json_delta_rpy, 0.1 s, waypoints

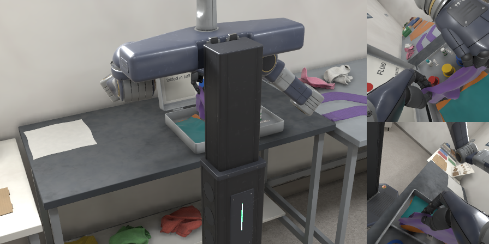R 303 -191 144, 0 0 -100, 3 100 0, 0, tips 16 37 125, 24 48 125, 8 49 127, -10 43 56, -22 42 51. L 465 -198 149, 0 1 -100, 3 100 1, 0, tips 15 -45 122, 23 -56 125, 6 -58 123, -11 -43 56, -22 -42 51. Base. Camera -1145 629 924, 81 -38 -45, -44 -90 -3

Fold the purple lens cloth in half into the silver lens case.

{"right": {"position": {"x": 0.2, "y": 2.0, "z": 0.4}, "thumb": {"thumb_x": 1.7, "thumb_y": 23.4, "thumb_z": -8.9}, "index": {"index_x": -3.2, "index_y": -10.1, "index_z": -4.7}, "middle": {"middle_x": -3.7, "middle_y": -11.7, "middle_z": -6.8}, "ring": {"ring_x": -0.2, "ring_y": -0.1, "ring_z": 0.3}, "little": {"little_x": 0.4, "little_y": 0.0, "little_z": -0.1}}, "left": {"position": {"x": 0.1, "y": 0.0, "z": 0.5}, "grip": 0.01, "thumb": {"thumb_x": 1.5, "thumb_y": -9.5, "thumb_z": -4.1}, "index": {"index_x": -0.8, "index_y": 7.0, "index_z": -2.7}, "middle": {"middle_x": -0.1, "middle_y": 3.1, "middle_z": -1.3}, "ring": {"ring_x": -0.2, "ring_y": -0.3, "ring_z": -0.2}, "little": {"little_x": 0.9, "little_y": 1.2, "little_z": 1.0}}, "base": {"forward": 0.0, "left": 0.2, "turn_left": 0.0}}
